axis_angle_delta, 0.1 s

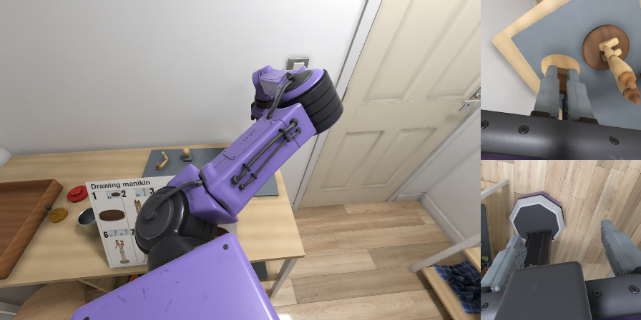R 435 -300 371, 0 0 -100, 0 -100 0, 94. L 465 592 222, 6 5 -100, -90 -43 -8, 11. Base. Head 62 47. Camera 88 71 722, 32 61 -73, 88 -47 0

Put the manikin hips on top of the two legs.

right position: 0.0 0.0 0.0; rotation: 0.57 -0.81 -0.16 0.1
left position: -2.2 -0.7 3.0; rotation: 0.02 0.04 -1.00 21.0; gripper: 0.0
base: 0.0 0.0 0.0
